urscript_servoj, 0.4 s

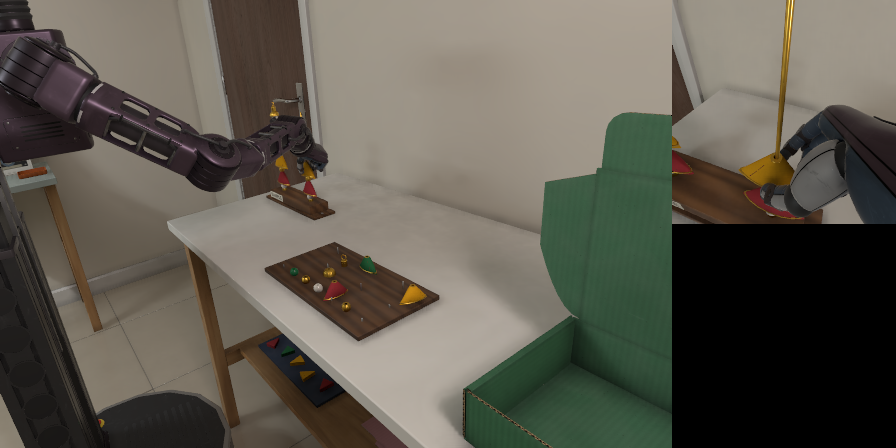R joints 48 18 -50 71 51 -47 41, 617 21 123, -6 57 -82, 100 9 -1, 13, tips 13 21 104, 13 57 105, 6 37 57, -8 34 50, -18 34 46. Torso joints 711. Base. Camera 110 -1112 458, 42 83 -38, 87 -48 -9
servoj([0.8444, 0.3126, -0.8708, 1.2408, 0.8977, -0.8265, 0.7155])
rq_move(213)
set_thumb([0.013, 0.021, 0.104])
set_index([0.013, 0.057, 0.105])
set_middle([0.006, 0.037, 0.057])
set_ring([-0.008, 0.034, 0.050])
set_little([-0.018, 0.034, 0.046])
set_torso([0.711])
set_base([0.000, 0.000, 0.0000])

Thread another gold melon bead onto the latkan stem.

servoj([0.8447, 0.3770, -0.8472, 1.2782, 0.9579, -0.8478, 0.6749])
rq_move(212)
set_index([0.013, 0.058, 0.105])
set_middle([0.006, 0.037, 0.062])
set_ring([-0.008, 0.034, 0.055])
set_little([-0.017, 0.033, 0.049])
